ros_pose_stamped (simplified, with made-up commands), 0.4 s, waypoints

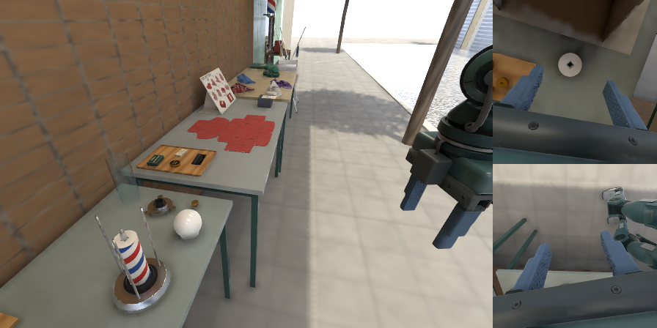R 330 -311 431, -1 0 -100, -100 9 0, 64. L 177 659 185, -10 -30 -95, -95 30 0, 78. Base. Head -8 32. Camera 118 -12 685, 84 -12 -53, -14 -99 0
right_pose: {position: {x: 0.3296, y: -0.3105, z: 0.4306}, orientation: {x: 0.674, y: -0.739, z: -0.001, w: 0.002}}
right_gripper: {position: 0.0642}
left_pose: {position: {x: 0.1774, y: 0.6591, z: 0.1849}, orientation: {x: 0.583, y: -0.797, z: 0.091, w: 0.128}}
left_gripper: {position: 0.0782}
base: {forward: 0.0000, left: 0.0000, turn_left: 0.000}
head: {pan: -0.136, tilt: 0.559}

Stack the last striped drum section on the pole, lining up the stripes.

right_pose: {position: {x: 0.3296, y: -0.3105, z: 0.4305}, orientation: {x: 0.674, y: -0.739, z: -0.001, w: 0.002}}
left_pose: {position: {x: 0.1767, y: 0.6604, z: 0.1032}, orientation: {x: 0.583, y: -0.797, z: 0.090, w: 0.126}}
